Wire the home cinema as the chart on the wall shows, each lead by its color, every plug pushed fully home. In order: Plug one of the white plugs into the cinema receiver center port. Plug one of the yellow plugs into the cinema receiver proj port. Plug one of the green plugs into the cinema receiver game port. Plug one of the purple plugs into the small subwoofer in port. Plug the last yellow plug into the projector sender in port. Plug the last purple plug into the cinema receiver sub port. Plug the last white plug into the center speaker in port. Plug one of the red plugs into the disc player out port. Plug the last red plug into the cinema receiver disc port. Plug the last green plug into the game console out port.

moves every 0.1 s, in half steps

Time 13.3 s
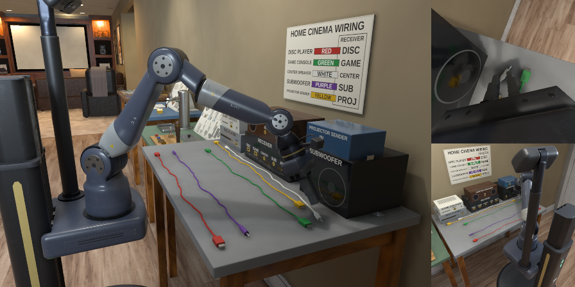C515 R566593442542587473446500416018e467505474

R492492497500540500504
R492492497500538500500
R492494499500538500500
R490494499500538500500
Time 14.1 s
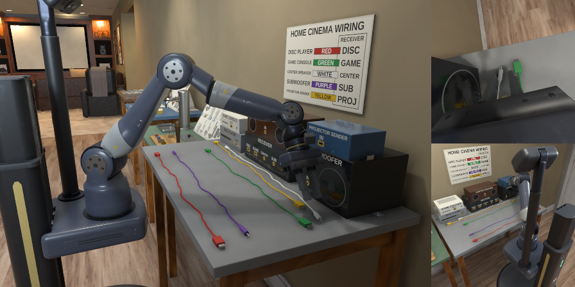C515 R563590441522586455410500456025e472508478

hold
hold
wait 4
R504508502500494500504
R510522503500488500511
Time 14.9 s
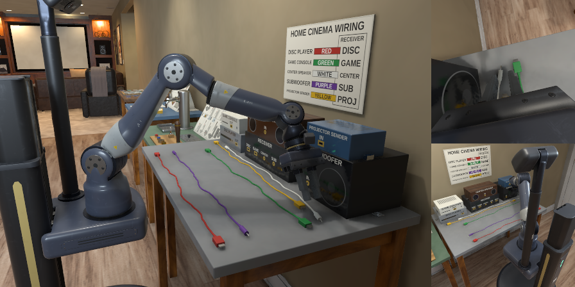C515 R563591441522586455410500456028e472509478

R514538502500482500500
R516546500500480500500
R512542499500486500500
R506532499
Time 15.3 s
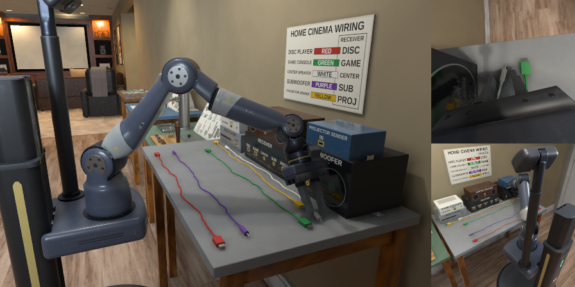C515 R567600442527587458416500445036e475512477

R502518498
R500508498500500498500
hold
hold
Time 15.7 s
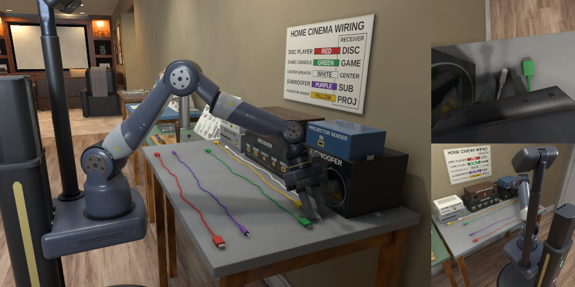C515 R567603441528586458417500445036e476513476

hold
R498498500500500500464
hold
hold
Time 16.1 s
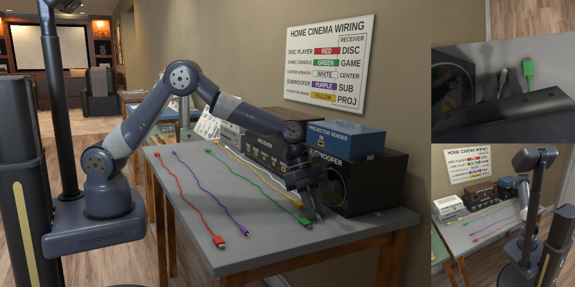C515 R567603441528586458417500445025e476513476

hold
hold
hold
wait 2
R496496502
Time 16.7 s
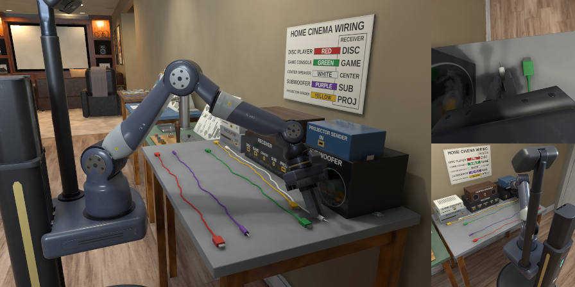C515 R567603441528586458417500445011e476513476

R492488503
R487472507500496500500
R481456510500494500500
R472442519500488500500
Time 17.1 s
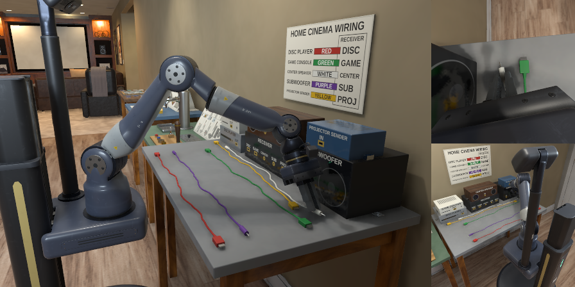C515 R565597443529586459418500443011e472509477

R464432528500482500500
R457424539500474500500
R452424547500470500500
R449428556500468500500
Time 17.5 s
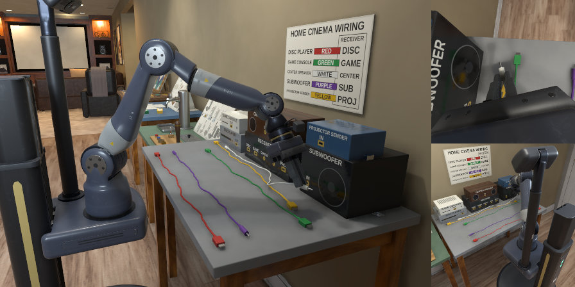C515 R556582451536586464430500429011e457498480

R448434564502466502500
R449444573502466502500
R452456579500466500500
R456470585500466500500
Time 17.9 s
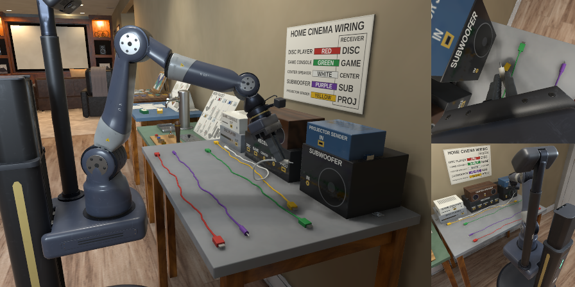C515 R545570466544586474450500413011e440489484

R457480594502466500500
R459490596502466502500
R460496598500466502500
R462502600500466500500
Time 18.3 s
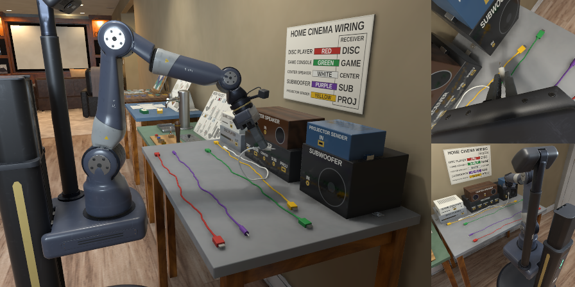C515 R536567487549586486474499404011e428486487

R466508599502466500500
R470518599502466500500
R475528596502466500500
R479538594502466500500
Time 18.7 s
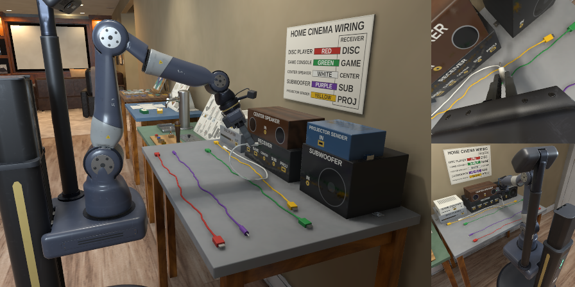C515 R530570506551586497495499400011e424486489

R485548593502466500500
R494558586502466502500
R501564579500466502500
R508564571500470500500
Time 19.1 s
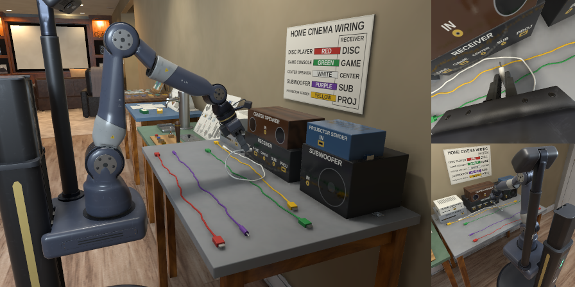C515 R527582527549587512524500403011e431487494

R513558560502478498500
R517546544502486500500
R518536532502490500500
R516522520
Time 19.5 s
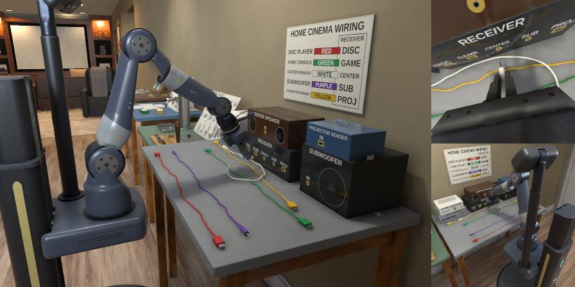C515 R530593538547586518536500407011e441491499

R511510509
hold
R500500500
hold
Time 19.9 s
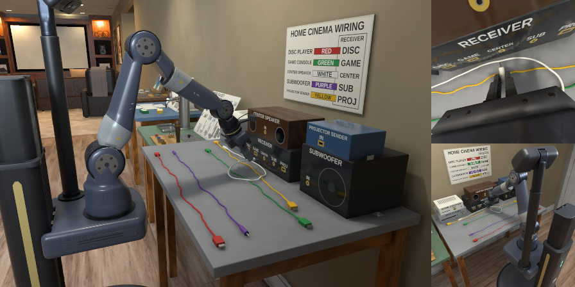C515 R532595540547586519536500407011e443492500

hold
hold
hold
R500498496
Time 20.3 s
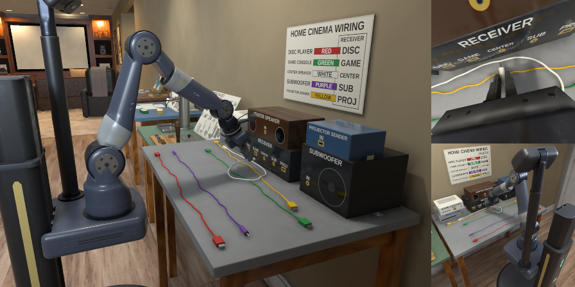C515 R532595540547586519536500407011e443492500

hold
hold
R500500498
hold
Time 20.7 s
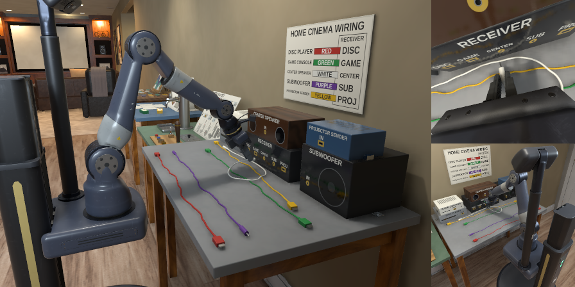C515 R532595539547586519536500407011e443492500

hold
hold
hold
hold
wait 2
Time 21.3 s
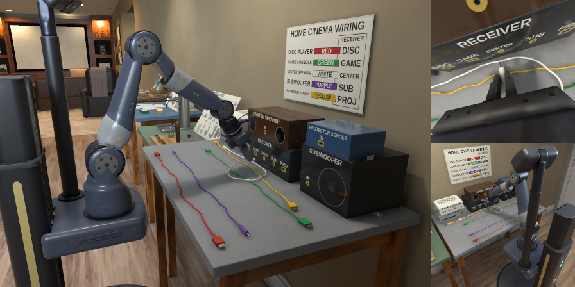C515 R532595539547586519536500407011e443492500

R506498497
R513496495
R521496494
R527498495
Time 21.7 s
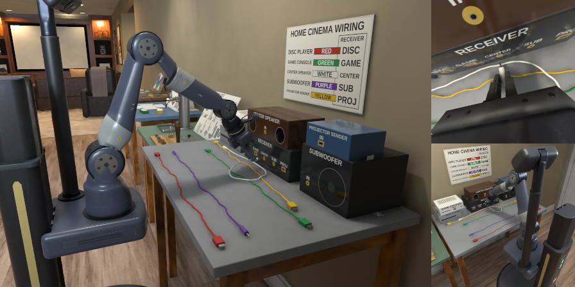C515 R534594539547586519536500407011e445493500

R528498501
R524498505
R519498506
R522498505500500496500
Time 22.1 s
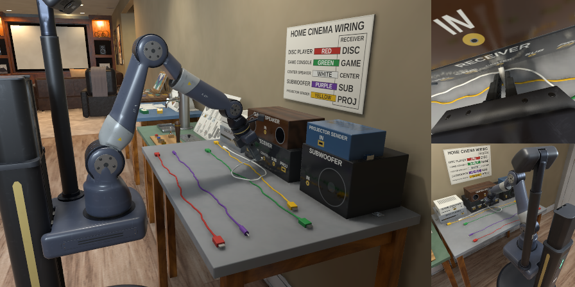C515 R540594540546587519537500407011e448494501

R523498507
R525496507
R527498509
R525498509
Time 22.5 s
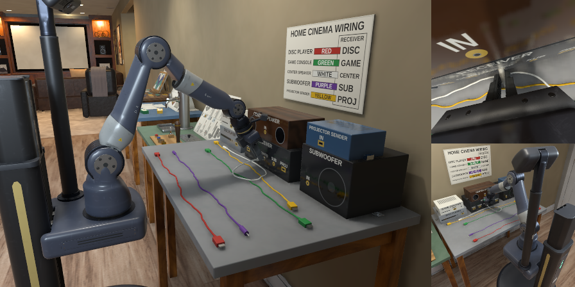C515 R542594540546587518537500407011e451496502

R518498504
hold
hold
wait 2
R506498501
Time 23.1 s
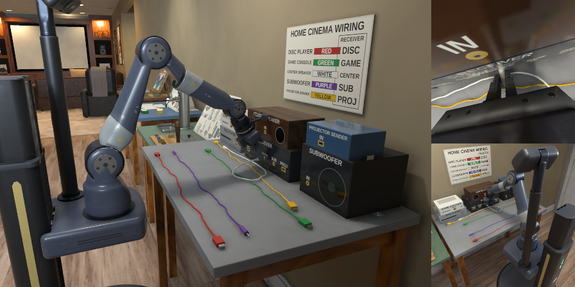C515 R542594540546587518537500407011e451496502

R496498498500500496500
R495498495
hold
hold
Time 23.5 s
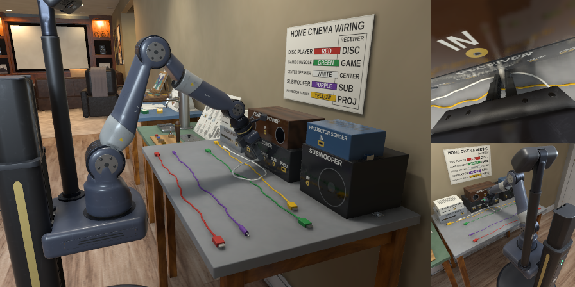C515 R542594540547586519537500407011e450495502

R496498496500500500514
hold
hold
hold
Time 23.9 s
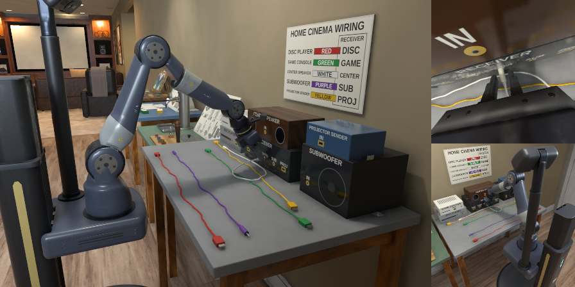C515 R542594540547586519537500407025e450495502

hold
hold
R496492498
R490486497
R480478498
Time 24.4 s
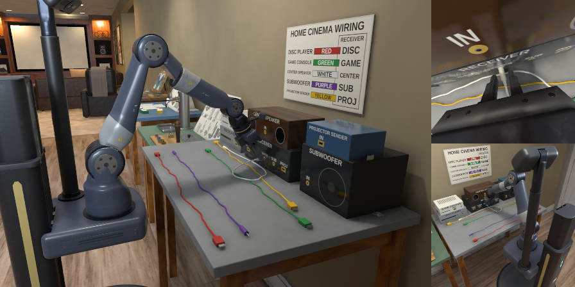C515 R540592540547586519537500407025e448494501

R468474500500500500497
R453468507
R440466515
R428470530
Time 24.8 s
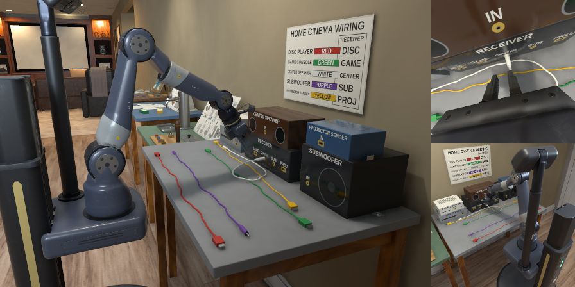C515 R529586542547586519537500407022e439490499

R420476543500500500496
R419482559
R426488568500500502497
R432492581
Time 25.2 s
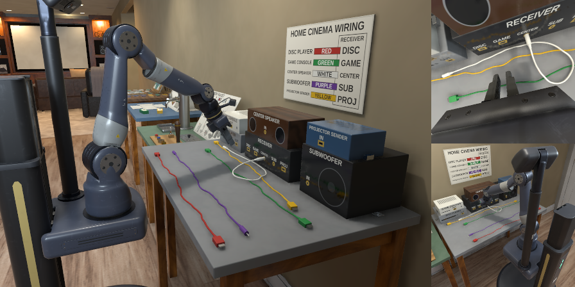C515 R512582555547586518537500407015e429488499

R439496588
R447498592
R452500597502500500495
R458502598
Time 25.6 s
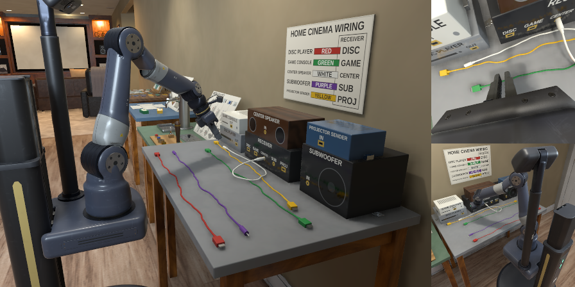C515 R501582576547586518536500407010e428489506

R464504600
R472506601
R478508604500500502497
R488510601
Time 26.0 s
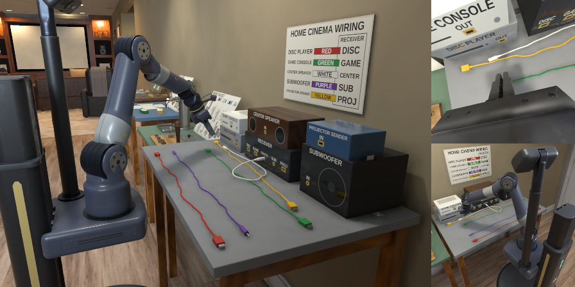C515 R495584599547587518536500407004e431494520

R496512602500498500495
R506516601
R515516594
R517516577502500500500
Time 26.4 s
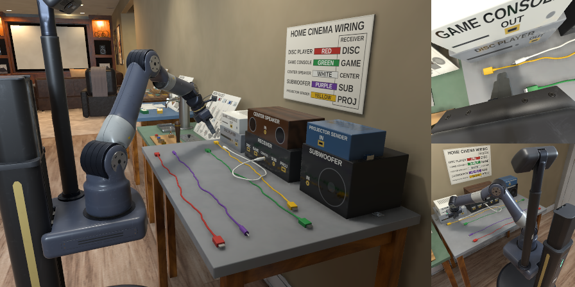C515 R497588620546587517537499407000e435504536

R518512556
R513508540
R509504525
R505500511
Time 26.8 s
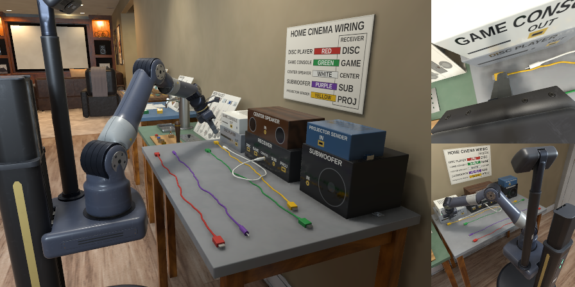C515 R499589628546587518536500407000e438511544

hold
hold
hold
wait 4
R506506503
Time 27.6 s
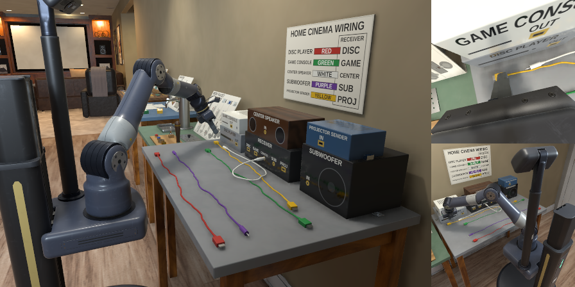C515 R499590628546587518537500407000e438512544

R513516508
R523528513
R528536515
R525536513
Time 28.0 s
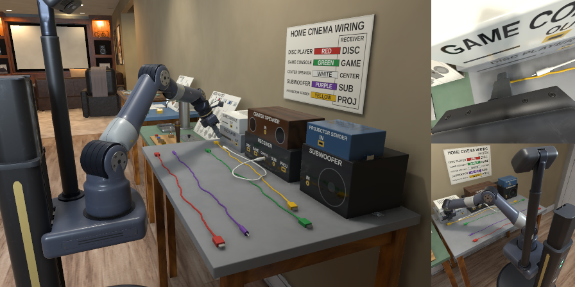C515 R505597632546587518537500407000e442517548

R517532508
R510526503
R504520500
R495510495
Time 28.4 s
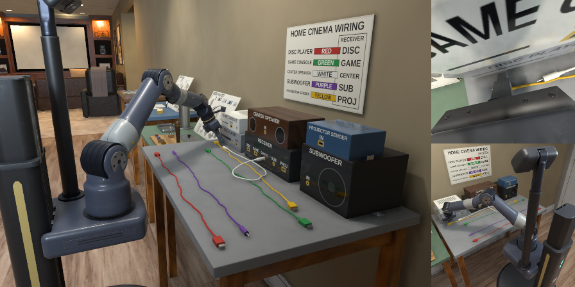C515 R506602633546587518537500407000e444521551

R483502492
R471498489
R462500483
R460500481
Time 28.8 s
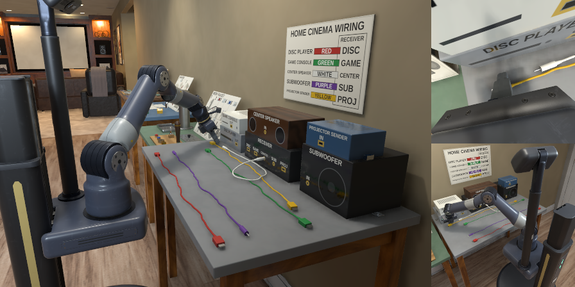C515 R500603630547587518537500407000e441518549

R462498483
R471492489
R483484492500500500510
R493476495500494500508
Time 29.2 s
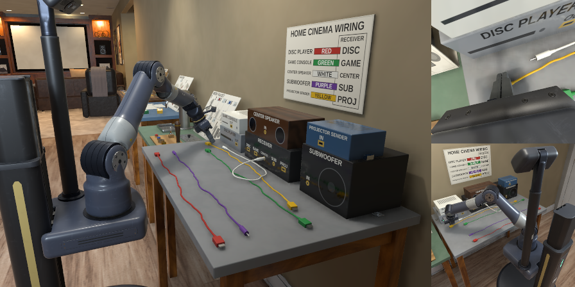C515 R495601628547586519537500407005e438514547

R498472498500486500509
R498478496500476500500
R496486496500468500505
R496490496500464500500
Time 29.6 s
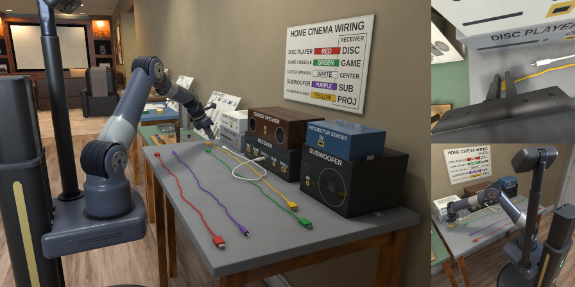C515 R495597628543586526552500414011e437510543

R496492496500462500500
R495492495500462500500
R495492495500464500505
R495492495500464502500
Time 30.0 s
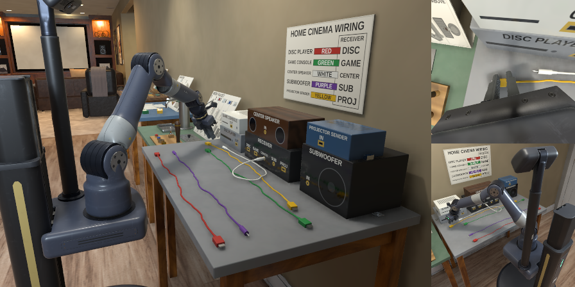C515 R494595628535586536573499432016e439507538

R495492495500462502500
R495492495502462500500
R495494495502462500505
R495494495500462500500
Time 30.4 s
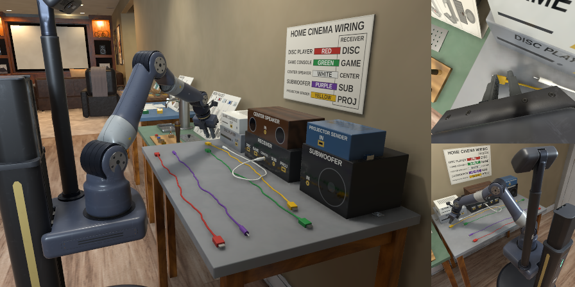C515 R493594627521586546591500458021e441505535

R494492497500462500503
R495492495500462500500
R495492495500462500500
R495492495500462500500
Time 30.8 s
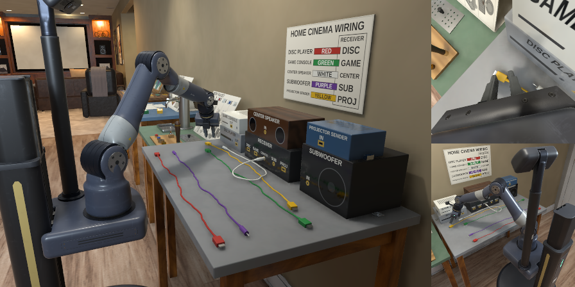C515 R491593626507586550599500485024e444506534

R495494495500464500505
R496494496500462500500
R495492495500462500500
R495490495500462500500
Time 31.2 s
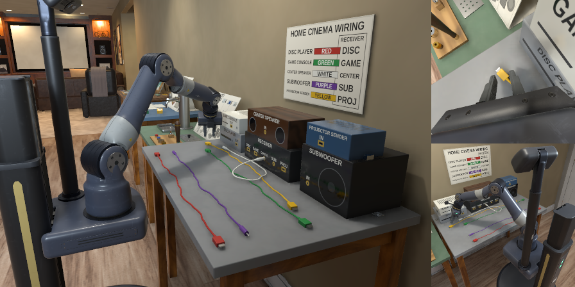C515 R490592626494587550599500513029e447507534

R496492496502466500503
R496494496502474500500
R496496496500482500500
hold
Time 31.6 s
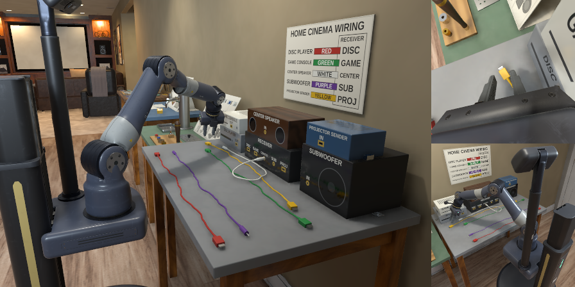C515 R490591626485586548595500531032e450509535

hold
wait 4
R498508500500492500500
R498520502500486500500
R497534506500480500500
